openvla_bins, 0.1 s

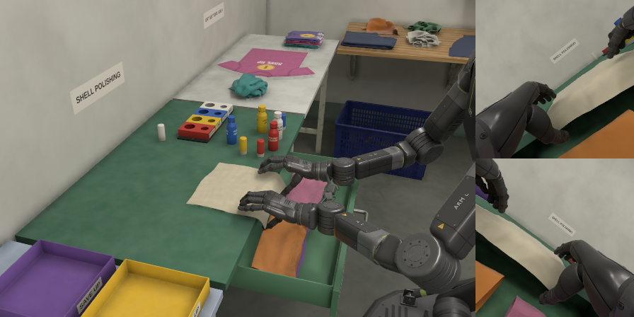R 111 73 1448, -72 51 48, -66 -71 -25, 90, tips 15 -6 124, 21 100 126, 4 99 125, -12 100 121, -28 99 105. L 51 156 1281, -65 47 60, 64 76 11, 76, tips 15 -1 124, 21 -92 126, 4 -92 125, -13 -93 122, -28 -94 107. Base. Camera 1553, -1 -87 -50

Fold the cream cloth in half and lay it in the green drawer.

129 128 127 127 128 129 229 128 131 128 128 126 128 128 125 128 128 125 128 128 127 129 130 128 128 128 128 128 191 128 125 128 128 129 128 128 130 128 128 130 128 128 130 129 128 128 128
